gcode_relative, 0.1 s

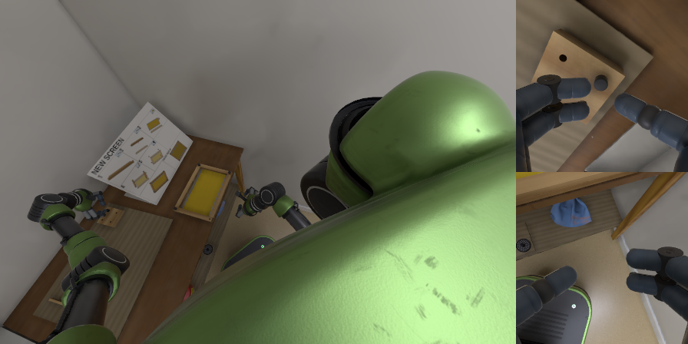R 334 -140 876, 58 3 -82, 33 -92 20, 40, tips 0 -29 130, 12 28 130, -12 28 131. L 698 403 859, -3 1 -100, 92 -39 -3, 19, tips 0 19 129, 12 -17 130, -12 -17 131. Base. Head -37 62. Camera 84 -38 1653, 37 -28 -88, -60 -80 0

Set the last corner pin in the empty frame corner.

T1 G91 G1 X0.0 Y0.0 Z0.0 A0.0 B0.0 C0.0 S40.0
T2 G91 G1 X0.0 Y-0.1 Z-6.1 A0.0 B0.0 C0.0 S18.7
